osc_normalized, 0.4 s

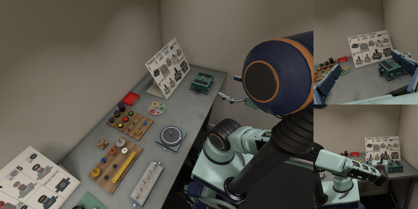R 107 -282 246, 96 -26 -7, -25 -96 11, 138. Base. Camera 50 409 809, 42 -53 -74, -84 -53 -10

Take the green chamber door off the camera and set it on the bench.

[0.066, -0.125, 0.007, 0.054, 0.095, 0.105, -0.40, 0.000, 0.000, 0.000]
